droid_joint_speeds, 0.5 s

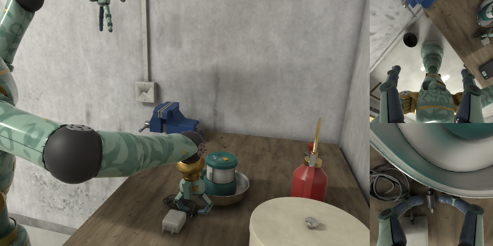R joints 88 64 -97 87 85 -71 70, 436 -330 -2, 10 0 -100, 69 -72 7, 18, tips 0 -15 84, 0 14 85. L joints 157 10 -122 65 -29 105 -45, 356 34 401, 0 0 -100, 0 -100 0, 83, tips 0 50 96, 0 -49 97. Torso joints 367. Camera 129 -837 416, 46 83 -31, 88 -48 1

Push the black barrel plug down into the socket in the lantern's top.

[-0.02, -0.01, 0.00, -0.02, 0.00, 0.02, -0.01, 0.78, 0.000, 0.000, 0.000, 0.000, 0.000, 0.000, -0.01, -0.01, 0.00, -0.01, 0.00, 0.00, 0.00, 0.00, 0.000, 0.000, 0.000, 0.000, 0.000, 0.000, 0.000]
